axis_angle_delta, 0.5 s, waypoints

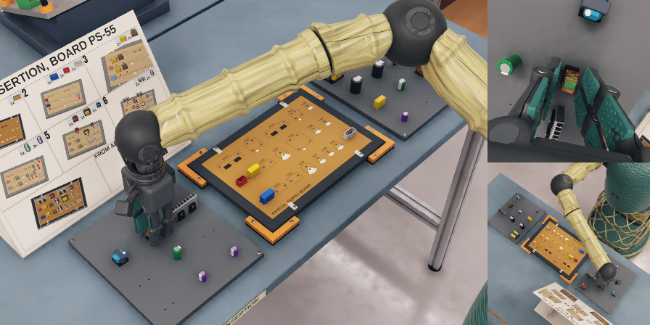R 692 313 39, 0 0 -100, 100 10 0, 28. Camera -68 724 1102, 53 -44 -72, -63 -77 0

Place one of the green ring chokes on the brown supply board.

position: 0.0 0.0 0.0; rotation: 0.46 0.53 -0.71 0.6; gripper: 0.0
